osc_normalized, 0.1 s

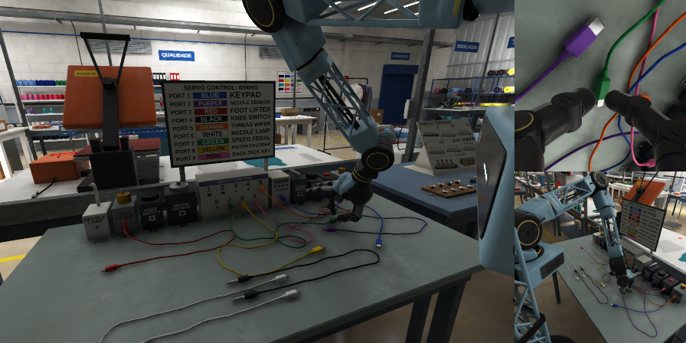R 482 -372 46, 41 -21 -89, 89 -12 44, 9, tips 0 -17 176, 30 124 157, 0 15 178, -30 124 157. Camera 196 412 451, 61 -73 -30, -77 -64 -1

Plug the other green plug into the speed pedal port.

[0.000, 0.001, -0.013, 0.005, 0.018, 0.007, 0.88, 0.000, 0.000, 0.000, 0.000, 0.000, 0.000, 0.000, 0.000, 0.000, 0.000, 0.000, 0.000]
